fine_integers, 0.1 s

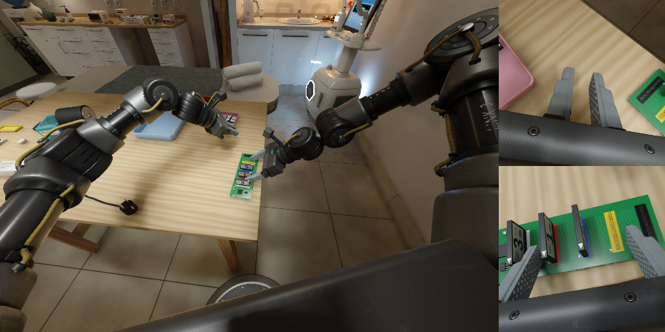R 494 -106 882, 29 68 -67, 92 -39 0, 92. L 654 -70 933, 30 -64 -71, -95 -25 -18, 18. Base. Camera 123 -16 1334, 64 -14 -76, -21 -98 0
49402,-10632,88161,-21038,-13933,-9339,9160,65397,-6999,93316,20296,-16839,9868,1814,0,0,0

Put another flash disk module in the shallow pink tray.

49424,-10882,86675,-21299,-14090,-9018,9160,62210,-6927,93200,18536,-17794,8860,1814,0,2,-3
